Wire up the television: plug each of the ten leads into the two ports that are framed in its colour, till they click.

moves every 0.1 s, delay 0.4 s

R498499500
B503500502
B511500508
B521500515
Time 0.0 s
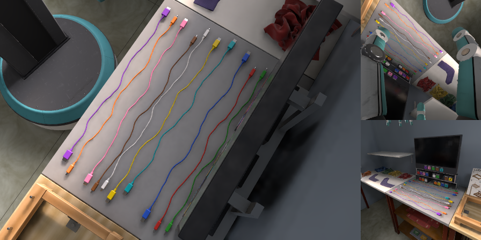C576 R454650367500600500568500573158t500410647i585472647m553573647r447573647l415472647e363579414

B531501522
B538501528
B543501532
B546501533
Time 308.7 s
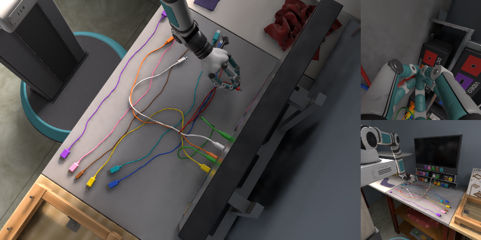C576 R549805356569548446492431428004t500483644i502495641m506505643r495504643l485500644e474678392

R500498499l517500491
R504497496499500501500
R509496494
R511496493499500501500
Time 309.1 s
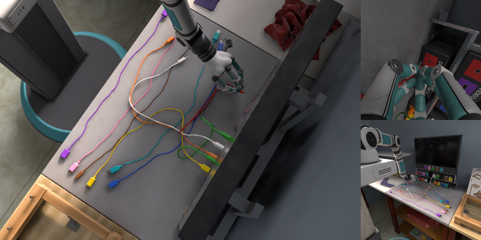C576 R551806355568549446492431428005t500483645i502495641m506505644r495504643l484500644e474679392

R510497494
R509497495499501500500
R506498496
R504498497
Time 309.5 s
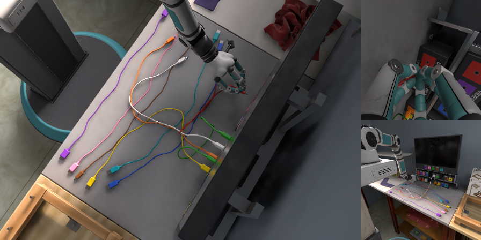C576 R554805354568549445493430429005t500483645i502495641m506505644r495504643l484500644e473680391

R503498497
R502499497
R502499497
Rt500514492i488508490m487486487r512486487l520501488
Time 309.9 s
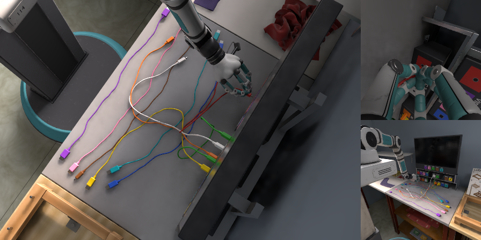C576 R557805352567549444493429430005t500483645i502495641m506505644r495504643l484500644e473681390

Rt500516491i486509488m486484485r514484485l522502486
Rt500517489i483510485m484482481r515482482l525502483
Rm484482482
hold
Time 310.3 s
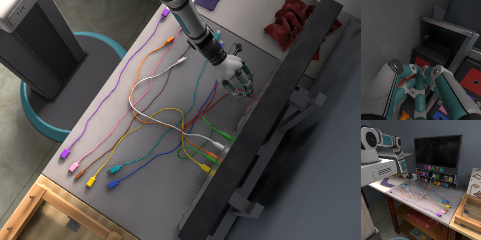C576 R558805351567549444493429430005t500483645i502495641m506505644r495504643l484500644e473682390

R501498498t500517490
hold
hold
R502500498
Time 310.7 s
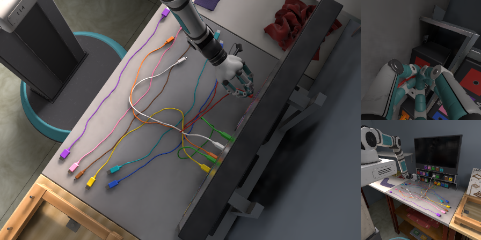C576 R559805351567549444493429430004t500484644i502495641m506505644r496503643l485500644e473682390

hold
R501500497
R500499496
R501498496
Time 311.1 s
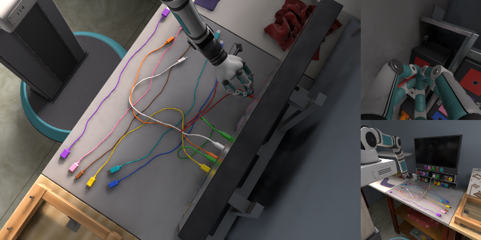C576 R559804351567549444493429430004t500484645i502495641m506505644r496503643l485500644e473682390

hold
R502498498
hold
R501499497
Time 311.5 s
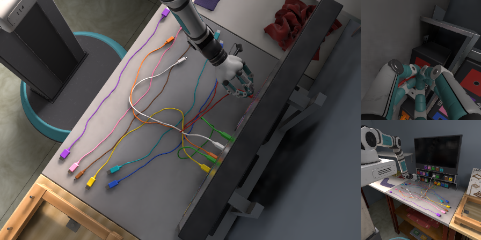C576 R559805351567549444493429430004t500484645i502495641m506505644r496503643l485500644e473682390

hold
hold
hold
R502499497
